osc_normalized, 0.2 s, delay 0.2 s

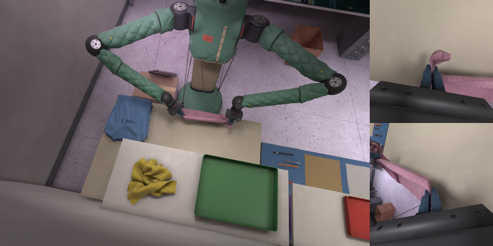R 566 -119 116, 11 60 -79, 60 -67 -43, 4. L 564 229 118, 33 0 -94, 0 -100 0, 5. Camera 1159 -45 1434, -38 -4 -93, -18 98 4

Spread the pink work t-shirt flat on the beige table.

[0.239, 0.001, -0.100, -0.002, -0.138, 0.008, 1.00, 0.231, -0.006, -0.100, 0.004, -0.139, 0.002, 1.00]
